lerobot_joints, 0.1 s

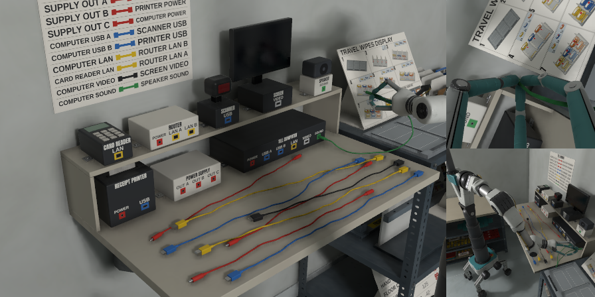R joints 56 103 -127 82 -50 -56 -1, 286 -906 1017, 63 -75 -18, -12 14 -98, 3, tips 0 -10 200, 6 3 200, -6 3 200. Torso joints 482. Base. Camera 107 860 1621, 35 -84 -42, -93 -38 -1
{"j1.pos": 55.6, "j2.pos": 102.7, "j3.pos": -126.9, "j4.pos": 82.1, "j5.pos": -50.4, "j6.pos": -55.5, "j7.pos": -1.1, "grip.pos": 1, "thumb_x.pos": 0.0, "thumb_y.pos": -9.6, "thumb_z.pos": 199.6, "index_x.pos": 5.6, "index_y.pos": 3.0, "index_z.pos": 199.8, "middle_x.pos": -6.3, "middle_y.pos": 3.2, "middle_z.pos": 200.3, "t1.pos": 481.8, "forward.pos": 0.0, "left.pos": 0.0, "turn_left.pos": 0.0}

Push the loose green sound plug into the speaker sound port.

{"j1.pos": 50.6, "j2.pos": 104.5, "j3.pos": -119.8, "j4.pos": 91.7, "j5.pos": -50.5, "j6.pos": -58.3, "j7.pos": -7.8, "grip.pos": 0, "thumb_x.pos": 0.0, "thumb_y.pos": -2.9, "thumb_z.pos": 197.8, "index_x.pos": 1.2, "index_y.pos": -1.3, "index_z.pos": 198.0, "middle_x.pos": -1.0, "middle_y.pos": -1.4, "middle_z.pos": 197.9, "t1.pos": 482.8, "forward.pos": 0.0, "left.pos": 0.0, "turn_left.pos": 0.0}
